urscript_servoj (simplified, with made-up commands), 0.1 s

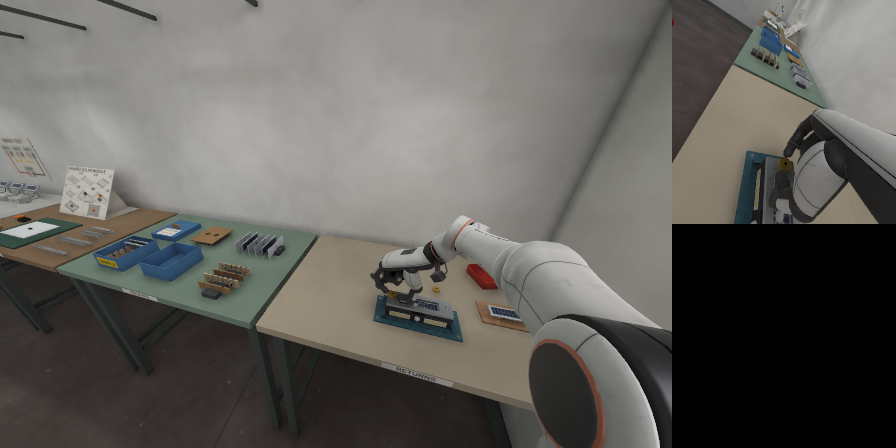R joints 7 5 105 22 72 -104, 574 78 63, 0 4 -100, 51 86 4, 16, tips 24 41 154, 24 92 156, 9 64 90, -14 60 80, -31 58 73. Torso joints 279. Base. Camera 32 170 576, 88 14 -45, 15 -99 0
servoj([0.1244, 0.0791, 1.8305, 0.3810, 1.2584, -1.8165])
rq_move(226)
set_thumb([0.024, 0.041, 0.154])
set_index([0.024, 0.092, 0.156])
set_middle([0.009, 0.064, 0.090])
set_ring([-0.014, 0.060, 0.080])
set_little([-0.031, 0.058, 0.073])
set_torso([0.279])
set_base([0.000, 0.000, 0.0000])

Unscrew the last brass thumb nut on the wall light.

servoj([0.0852, -0.0456, 1.9673, 0.4206, 0.9732, -1.4459])
set_thumb([0.024, 0.040, 0.154])
set_middle([0.009, 0.063, 0.098])
set_ring([-0.014, 0.058, 0.089])
set_little([-0.031, 0.057, 0.079])
set_base([0.000, 0.000, -0.0002])
